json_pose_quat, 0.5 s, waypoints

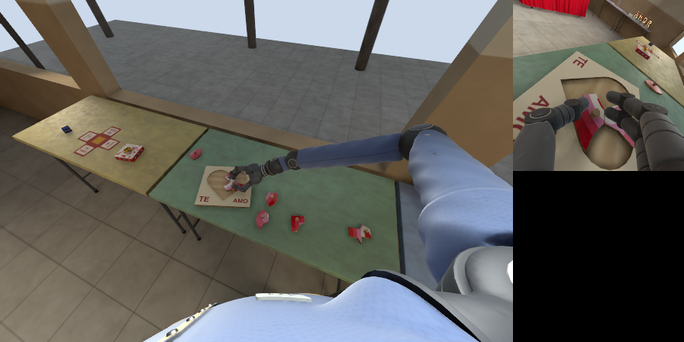R 752 -1 69, 19 82 -54, 92 3 38, 27, tips 0 -27 177, 15 22 178, -15 22 178. Base. Head -10 50. Camera 134 -20 881, 63 -11 -77, -17 -99 0
{"arm": {"position": [0.752, -0.001, 0.069], "rotation": [0.203, -0.541, -0.689, -0.437], "gripper": 0.027, "thumb": [0.000, -0.027, 0.177], "index": [0.015, 0.022, 0.178], "middle": [-0.015, 0.022, 0.178]}, "base": [0.000, 0.000, 0.000], "head": [-0.170, 0.870]}

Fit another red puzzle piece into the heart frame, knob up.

{"arm": {"position": [0.671, -0.048, 0.092], "rotation": [0.203, -0.558, -0.683, -0.425], "gripper": 0.024, "thumb": [0.000, -0.024, 0.177]}}
